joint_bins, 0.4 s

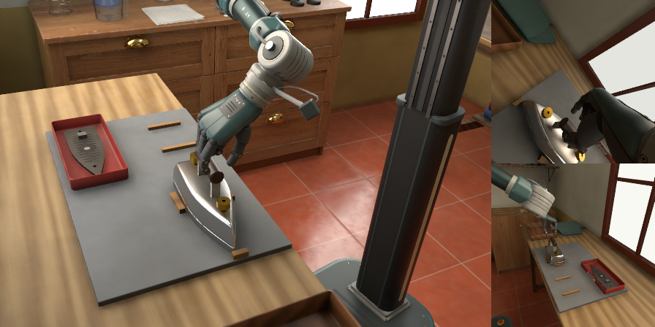R joints 56 23 -93 97 17 -85 81, 511 -12 153, 0 -23 -97, 100 -2 0, 22, tips 15 21 124, 15 72 125, 7 43 74, -10 40 66, -22 39 60. Torso joints 901. Base. Camera 946 621 669, -51 -66 -55, -81 59 5

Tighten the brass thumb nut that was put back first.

110 216 142 164 132 236 144 57 128 128 128 128 128 128 128 128 128 128 128 128 128 128 128 128 128 128 128
